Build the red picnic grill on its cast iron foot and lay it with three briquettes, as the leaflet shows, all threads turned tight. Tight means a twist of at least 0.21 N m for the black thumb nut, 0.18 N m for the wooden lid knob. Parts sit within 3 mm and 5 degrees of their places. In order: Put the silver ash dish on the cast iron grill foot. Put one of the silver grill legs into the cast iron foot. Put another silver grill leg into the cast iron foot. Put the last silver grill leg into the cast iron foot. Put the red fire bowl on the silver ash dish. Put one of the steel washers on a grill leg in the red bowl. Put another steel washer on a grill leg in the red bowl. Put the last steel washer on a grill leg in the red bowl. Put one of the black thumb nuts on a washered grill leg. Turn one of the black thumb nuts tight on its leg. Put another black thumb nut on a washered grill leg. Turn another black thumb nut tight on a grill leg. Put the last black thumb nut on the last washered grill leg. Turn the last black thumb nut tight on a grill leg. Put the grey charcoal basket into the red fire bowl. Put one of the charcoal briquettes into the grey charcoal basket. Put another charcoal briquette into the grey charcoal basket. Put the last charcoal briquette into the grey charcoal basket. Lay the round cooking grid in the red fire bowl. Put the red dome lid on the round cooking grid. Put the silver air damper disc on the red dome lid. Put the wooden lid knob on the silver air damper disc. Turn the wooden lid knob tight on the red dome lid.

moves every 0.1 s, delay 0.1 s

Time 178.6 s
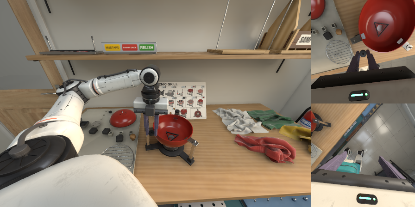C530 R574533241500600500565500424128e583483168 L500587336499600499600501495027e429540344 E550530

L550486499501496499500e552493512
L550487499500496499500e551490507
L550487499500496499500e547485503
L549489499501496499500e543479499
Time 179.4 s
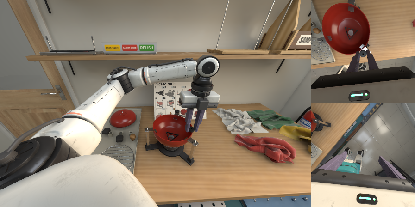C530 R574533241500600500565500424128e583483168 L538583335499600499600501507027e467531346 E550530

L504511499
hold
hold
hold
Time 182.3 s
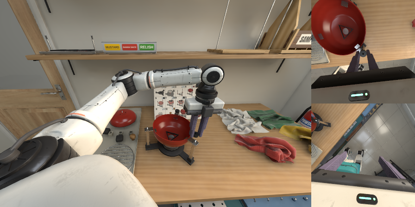C530 R574533241500600500565500424128e583483168 L540587334501600500600499508027e467533346 E550530

hold
hold
hold
L500501498
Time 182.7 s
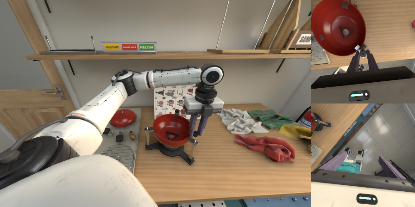C530 R574533241500600500565500424128e583483168 L540587334501600501600499508027e467533346 E550530

L500501495
L500501494
L501501494
L501501495
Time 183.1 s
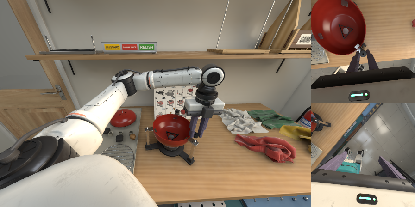C530 R574533241500600500565500424128e583483168 L540588332501600501600499508027e467533346 E550530

L500501495
L500502494
L500503496
L500504498
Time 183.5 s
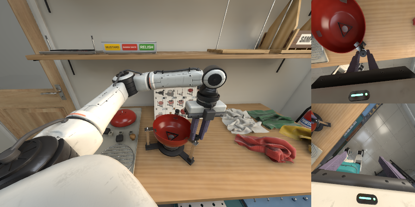C530 R574533241500600500565500424128e583483168 L541589330501600501600499508027e468534346 E550530

L500505500
L500505500
L500505500
L500505500
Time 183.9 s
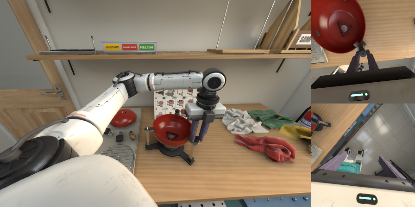C530 R574533241500600500565500424128e583483168 L541591330501600501600499508027e468535346 E550530

L500504500
hold
hold
L500501500499509500500
L500501500500521500500
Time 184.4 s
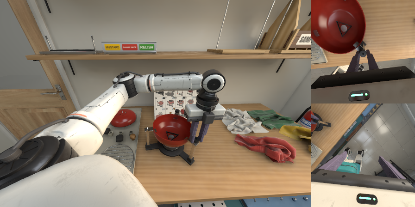C530 R574533241500600500565500424128e583483168 L541592330501600500600499506027e468535347 E550530

L500501500500535500500
L500501500500547500500e500500500
L500501500500552500500
L500501499500553500500
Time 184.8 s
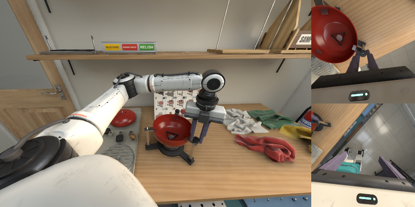C530 R574533241500600500565500424128e583483168 L541592330500600500586500450027e468536347 E550530

L500501499500553500500
L500501499500553500500e500501500
L500501499500553500500
L500501499499553500500
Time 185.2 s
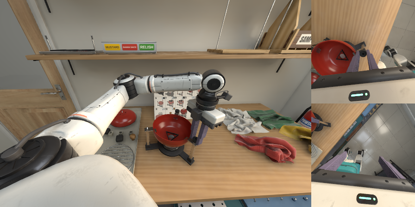C530 R574533241500600500565500424128e583483168 L540592330500600500523500403027e468536347 E550530

L500501500499553500500e500500500
L499501500499553500500
L499501500500553500500
L499501500500553500500
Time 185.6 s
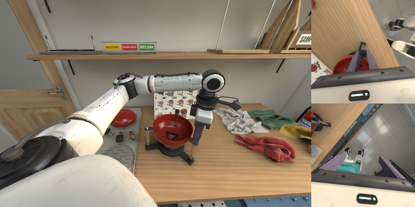C530 R574533241500600500565500424128e583483168 L540592330500600500445500417027e468537347 E550530

L500501500500553501500
L500501500500553501500e500499500
L499501500500552500500
L499501500500552500500
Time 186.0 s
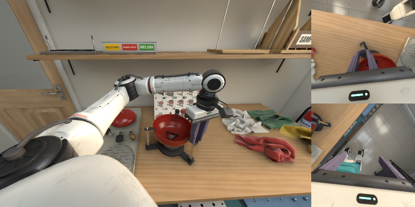C530 R574533241500600500565500424128e583483168 L540592330500600500400500493027e468538347 E550530

L499501500500553501500
L500501501500553501500
L500501501499553501500e500500500
L500501501500553500500
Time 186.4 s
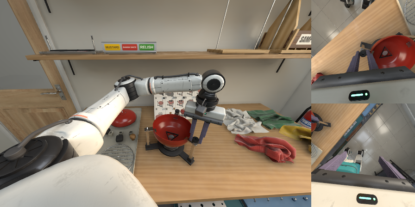C530 R574533241500600500565500424128e583483168 L540592330500600500420500560027e468539347 E550530

L500501501500553500500
L500501500500550500510
L500501500500539500508
L500501500500525500500e499497500
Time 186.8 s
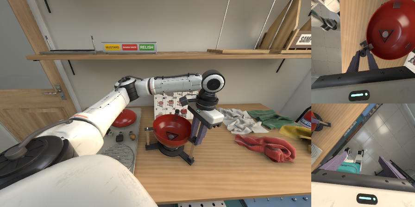C530 R574533241500600500565500424128e583483168 L540592330500600500484500599027e468540347 E550530

L500501500500504500500
L500501500499484500500
L500500500499465500500
L500499500500452500500
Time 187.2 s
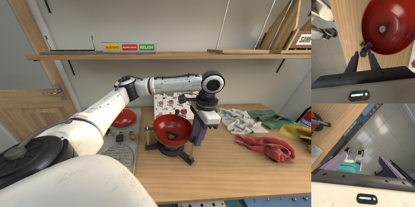C530 R574533241500600500565500424128e583483168 L540592330500600500471500596035e468539347 E550530

L500499500500448500500
L501500500500447500500e499496500
L500500500500446500500
L500500500500446500500
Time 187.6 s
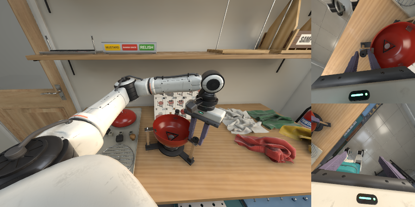C530 R574533241500600500565500424128e583483168 L540592330500600500415500553035e468538347 E550530

L500500500500447500500
L500500500500447501500
L500500500500446501500e499496500
L500500500500446500500
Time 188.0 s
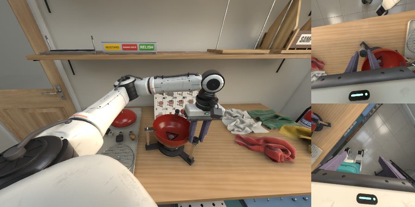C530 R574533241500600500565500424128e583483168 L540592330500600500404500474035e468538347 E550530

L500500500500446500500
L500500500500447500500
L500500500500447500500
L500500500500446500500e499497500
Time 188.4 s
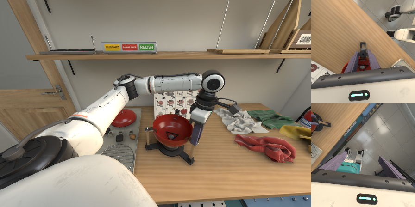C530 R574532241500600500565500424128e583483168 L540592330500600500454500411035e468538347 E550530

L500500500500446500500
L500500500500447500500
L500500500500447500500e499497500
L500500500500446500500
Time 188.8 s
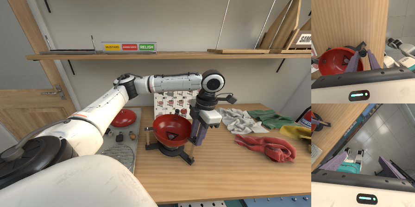C530 R574532241500600500565500424128e583483168 L540592330500600500534500406035e468536347 E550530

L500500500500446500500
L500500500500447500500
L500500500500447500500e499496500
L500500500499446500500
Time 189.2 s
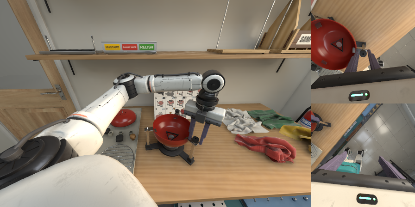C530 R574532241500600500565500424128e583483168 L540592330500600500592500462035e468535347 E550530

L500500500500446500500
L500500500500447500500
L500500499500447500500e498496500
L500500500500448500484
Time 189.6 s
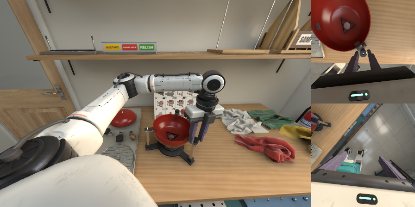C530 R574533241500600500565500424128e583483168 L540592330500600500591500542035e468535346 E550530

L500500500500459500500
L500500500500473500500
L500500500500487499500
hold
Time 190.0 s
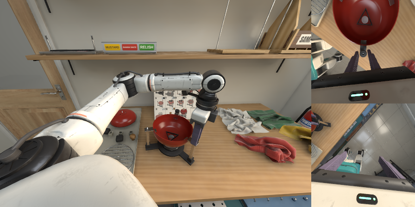C530 R574533241500600500565500424128e583483168 L540592330500600500556500583032e467534346 E550530

L500500500500500500500
hold
hold
L500500500500500500490
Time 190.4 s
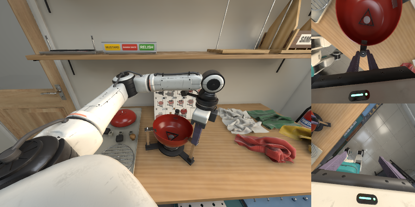C530 R574533241500600500565500424128e583483168 L540592330500600500555500583027e468534346 E550530

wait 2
L500500500500510500500
L500500500500521500500
L500500500500535500500e499498500
L500500500500548500500
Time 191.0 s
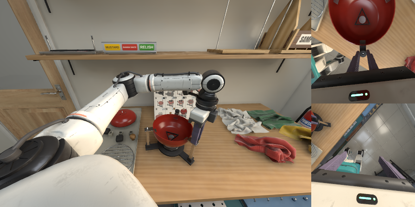C530 R574533241500600500565500424128e583483168 L540592330500600500579500562027e468534346 E550530

L500500500500553500500
L500500500500553500500
L500500500500553500500
L500500500500554500500e500500500
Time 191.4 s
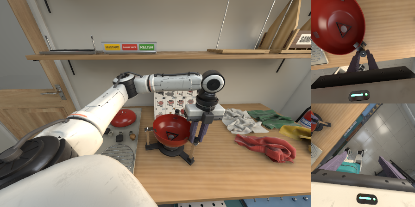C530 R574533241500600500565500424128e583483168 L540592330500600500599500485027e468536347 E550530

L500500500500554500500
L500500500500554500500
L500500500500554500500
L500500500500553500500e500500500
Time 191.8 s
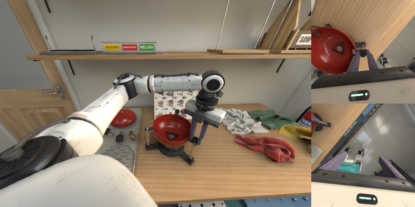C530 R574533241500600500565500424128e583483168 L540592330500600500555500417027e468537347 E550530

L500500500500553500500
L500500500500554500500
L500500499500554501500
L500500499500553501500e500500500
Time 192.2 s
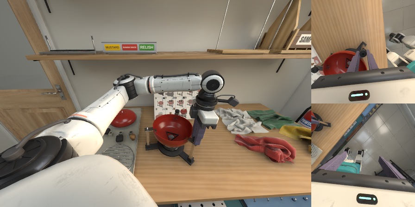C530 R574533241500600500565500424128e583483168 L540592330500600500477500403027e468538347 E550530

L499500500500554500500
L499500500499554500500
L499500500500553501500
L500500500500553501500e501500500
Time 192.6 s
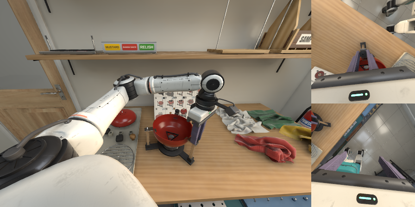C530 R574532241500600500565500424128e583483168 L540592330500600500413500451027e468538347 E550530

L500500500500554501500
L499500500500554500500
L499499500500554500500
L499499500500554500500e499499500
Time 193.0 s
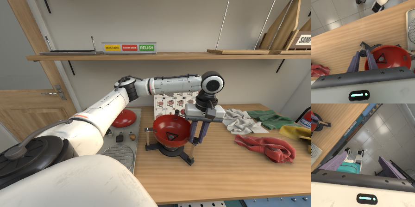C530 R574533241500600500565500424128e584484168 L540593330500600500405500532026e468540347 E550530

L500499500500553500500
L500499500500553500500
L500499500500554500500
L500499500500552500510e500499500
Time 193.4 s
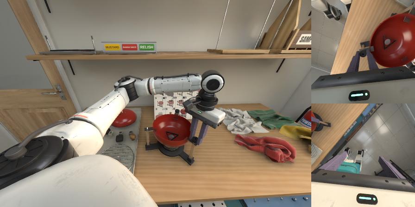C530 R574533241500600500565500424128e583483168 L540592330500600500459500591026e468540347 E550530

L500499500500540500508
L500499500500525500500
L500500500500504500500
L500501500500484500500
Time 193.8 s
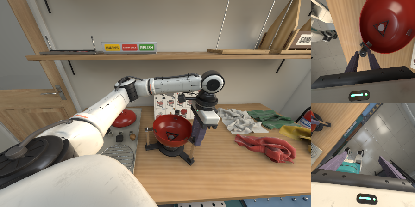C530 R574533241500600500565500424128e584483168 L540592330500600500495500600034e468540347 E550530

L500501500500465500500
L500500500500452500500e499497500
L500500499500448500500
L500500500500447500500
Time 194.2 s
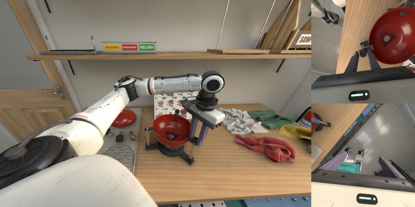C530 R574533241500600500565500424128e583483168 L540592330500600500435500576034e468539347 E550530

L500500500500446500500
L500500500500446500500e499496500
L500500500500447500500
L500500500500447500500
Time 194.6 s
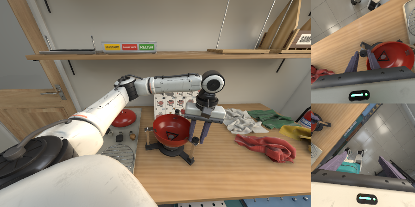C530 R574533241500600500565500424128e583483168 L540592330500600500400500504034e468538347 E550530

L500500500499446500500
L500500500499446500500
L499500500500446501500e499496500
L499500500500447501500
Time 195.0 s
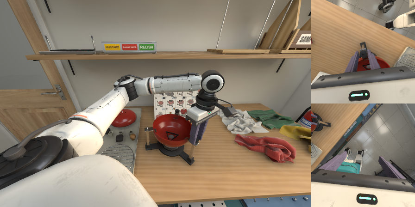C530 R574533241500600500565500424128e583483168 L540592330500600500430500429034e468538347 E550530

L500500500500447500500
L500500500500446500500
L500500500500446500500e499497500
L501500500500447500500
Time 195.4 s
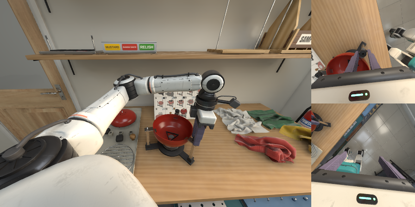C530 R574532241500600500565500424128e583483168 L540592330500600500505500400034e468537347 E550530

L501500500500447500500
L500500500500446500500
L500500500500446500500e499496500
L500500500500447500500
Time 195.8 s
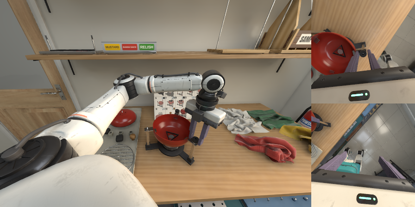C530 R574533241500600500565500424128e583483168 L540592330500600500577500436034e468536347 E550530

L500500500500447500500
L500500500500446500500
L500500500500446500500e498496500
L500500500500447500500
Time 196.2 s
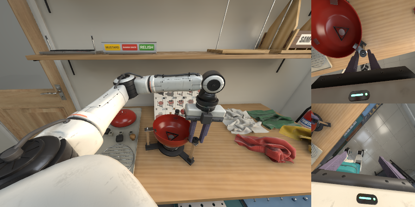C530 R574533241500600500565500424128e583483168 L540592330500600500599500513034e468535346 E550530

L500500500500447500500
L500500499500448500484
L500500500500459499500
L500500500500473499500e498496500
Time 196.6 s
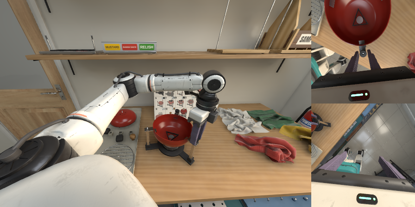C530 R574532241500600500565500424128e583483168 L540592330500600500561500579033e468535346 E550530

L499500500500487500500
hold
hold
L500500500500500500500
L500500500500500500490
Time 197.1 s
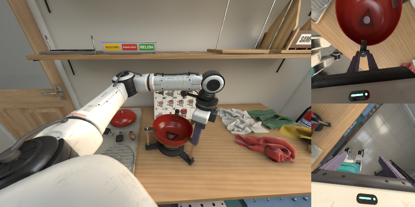C530 R574533241500600500565500424128e583483168 L540592330500600500555500583026e467534346 E550530

hold
hold
L500500500500510500500
L500500500500521500500
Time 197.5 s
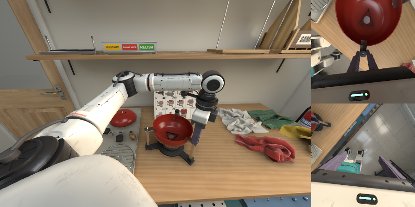C530 R574533241500600500565500424128e583483168 L540592330500600500557500582025e467534346 E550530

L500500500500535500500
L500500500500548500500
L500500500500553500500
L500500500500553500500e500500500
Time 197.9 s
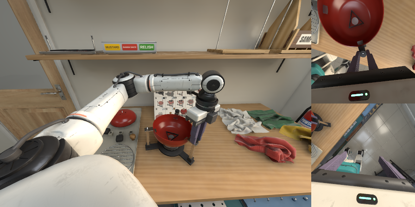C530 R574533241500600500565500424128e583483168 L540592330500600501594499535025e467536347 E550530

L500499500500553501500
L500499500500554501500
L500499499500554500500
L499499499500554500500e500500500
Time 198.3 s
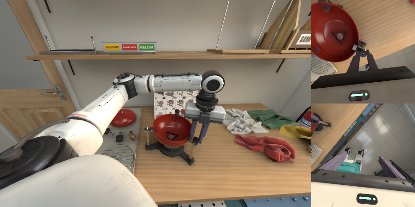C530 R574533241500600500565500424128e583483168 L540592330500600500589500455025e468537347 E550530

L500499500500554501500
L500499500500553501500
L500499500500553500500
L499499500500554500500e499499500
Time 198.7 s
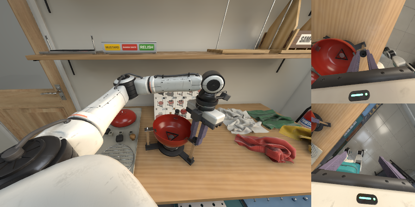C530 R574533241500600500565500424128e583483168 L540592330500600500528500404025e468538347 E550530

L499499500500554500500
L500499500500554500500
L500499500500554501500
L500499499500553501500e501500500
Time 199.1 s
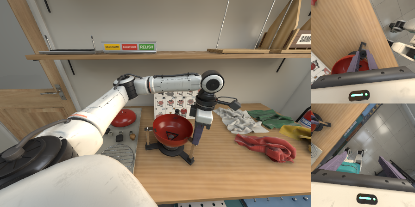C530 R574532241500600500565500424128e583483168 L540592330500600500448500415025e468538347 E550530

L499499499500553500500
L499499500500554500500
L499499500500554501500
L499499500500554501500e500499500
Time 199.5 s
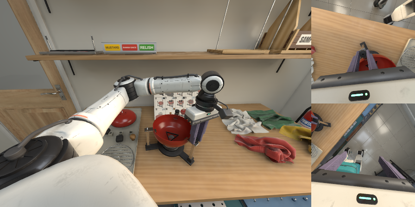C530 R574533241500600500565500424128e583483168 L540593330501600500402500480025e468539347 E550530

L500499500500553500500
L500499500500553500500
L500499500500554500500
L500499500500554500500e499498500
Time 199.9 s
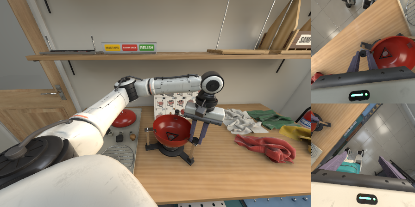C530 R574533241500600500565500424128e584484168 L540593330500600500419500559025e468540347 E550530

L499499500501554500500
L499499500500551500510
L500499500500540500500
L500499500500526500500
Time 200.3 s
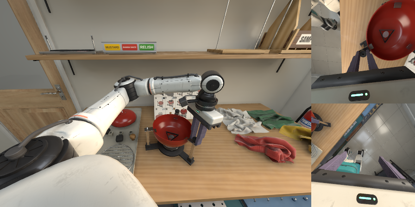C530 R574533241500600500565500424128e583483168 L540593330500600500490500599025e468540347 E550530

L500499499500504500500
L500500499500483501500
L500501500500465501500e500498500
L500501500500453500500
